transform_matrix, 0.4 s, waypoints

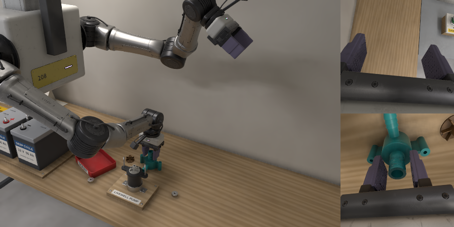R 385 173 65, 0 0 -100, -100 4 0, 40. L 699 130 593, 82 0 -57, 0 -100 0, 94. Base. Camera 865 -691 808, -37 80 -48, 89 44 5
right matrix: -0.039 -0.999 -0.004 0.385 -0.999 0.039 -0.004 0.173 0.004 0.004 -1.000 0.065; gripper: 0.040
left matrix: 0.572 -0.001 0.820 0.699 0.001 -1.000 -0.001 0.130 0.820 0.001 -0.572 0.593; gripper: 0.094
base: 0.000 0.000 0.000

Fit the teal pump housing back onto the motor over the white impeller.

right matrix: -0.035 -0.999 -0.003 0.385 -0.999 0.035 -0.003 0.172 0.003 0.003 -1.000 0.061; gripper: 0.000
left matrix: 0.572 -0.001 0.820 0.699 0.001 -1.000 -0.002 0.129 0.820 0.001 -0.572 0.593
